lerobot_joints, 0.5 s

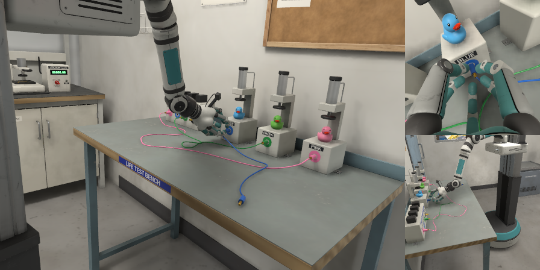R joints -20 88 65 -130 43 -36, 811 130 70, 85 -25 -46, -50 -10 -86, 31, tips 0 -23 146, 21 -7 146, 14 19 147, -13 19 147, -22 -7 146. Torso joints 895. Base. Camera -188 -505 358, 78 57 -27, 60 -80 7
{"j1.pos": -19.7, "j2.pos": 88.3, "j3.pos": 65.3, "j4.pos": -129.7, "j5.pos": 43.1, "j6.pos": -36.1, "grip.pos": 19, "thumb_x.pos": 0.0, "thumb_y.pos": -23.1, "thumb_z.pos": 146.1, "index_x.pos": 21.3, "index_y.pos": -6.7, "index_z.pos": 146.4, "middle_x.pos": 14.0, "middle_y.pos": 18.9, "middle_z.pos": 146.8, "ring_x.pos": -13.3, "ring_y.pos": 19.1, "ring_z.pos": 146.7, "little_x.pos": -22.2, "little_y.pos": -7.1, "little_z.pos": 146.3, "t1.pos": 894.5, "forward.pos": 0.0, "left.pos": 0.0, "turn_left.pos": 0.0}

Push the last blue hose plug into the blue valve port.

{"j1.pos": -20.4, "j2.pos": 70.6, "j3.pos": 84.3, "j4.pos": -118.7, "j5.pos": 31.1, "j6.pos": -34.7, "grip.pos": 19, "thumb_x.pos": 0.0, "thumb_y.pos": -23.2, "thumb_z.pos": 146.1, "index_x.pos": 20.9, "index_y.pos": -6.9, "index_z.pos": 146.4, "middle_x.pos": 14.0, "middle_y.pos": 19.2, "middle_z.pos": 146.8, "ring_x.pos": -13.2, "ring_y.pos": 19.0, "ring_z.pos": 146.6, "little_x.pos": -21.7, "little_y.pos": -6.5, "little_z.pos": 146.3, "t1.pos": 894.6, "forward.pos": 0.1, "left.pos": 0.0, "turn_left.pos": 0.0}
